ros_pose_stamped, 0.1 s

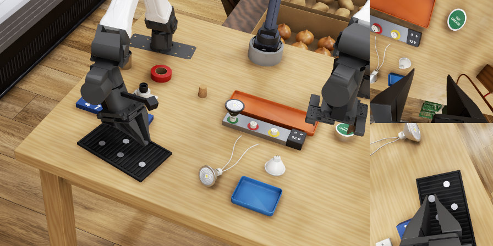R 498 -199 42, 15 39 -91, 94 -34 1, 15. L 389 216 125, 7 -2 -100, 1 100 -2, 75. Camera 1507 141 1054, -72 -18 -67, -28 96 6
right_pose: {position: {x: 0.4985, y: -0.1986, z: 0.0423}, orientation: {x: -0.798, y: -0.562, z: -0.180, w: 0.120}}
right_gripper: {position: 0.0153}
left_pose: {position: {x: 0.3890, y: 0.2155, z: 0.1253}, orientation: {x: 0.004, y: 0.999, z: -0.008, w: 0.035}}
left_gripper: {position: 0.0750}

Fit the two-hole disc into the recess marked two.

right_pose: {position: {x: 0.4868, y: -0.2176, z: 0.0520}, orientation: {x: -0.797, y: -0.569, z: -0.169, w: 0.108}}
right_gripper: {position: 0.0141}
left_pose: {position: {x: 0.3891, y: 0.2156, z: 0.1252}, orientation: {x: 0.003, y: 0.999, z: -0.008, w: 0.035}}
